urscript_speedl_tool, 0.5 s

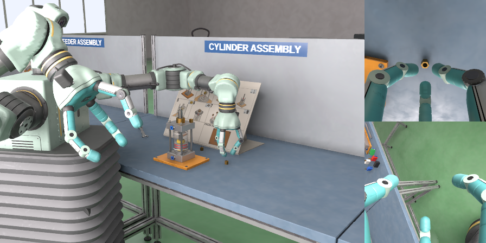R -119 197 670, 62 75 -24, -70 67 27, 86, tips 0 -51 147, 45 25 147, -45 25 147. L 154 455 1358, 0 100 0, 100 0 3, 24, tips 0 20 147, 17 -10 146, -18 -10 146. Base. Camera 504, 0 24 97, 100 2 0

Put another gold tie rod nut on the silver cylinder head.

speedl(in_tool([0.000, 0.000, 0.000, 0.00, 0.00, 0.00]), a=5) # right
rq_move(100) # right
set_thumb([0.000, 0.000, 0.000]) # right
set_index([0.000, 0.000, 0.000]) # right
set_middle([0.000, 0.000, 0.000]) # right
speedl(in_tool([0.000, 0.000, 0.050, 0.00, 0.01, 0.13]), a=5) # left
rq_move(212) # left
set_thumb([0.000, 0.000, 0.000]) # left
set_index([0.000, 0.000, 0.000]) # left
set_middle([0.000, 0.000, 0.000]) # left
set_base([0.000, 0.000, 0.000])
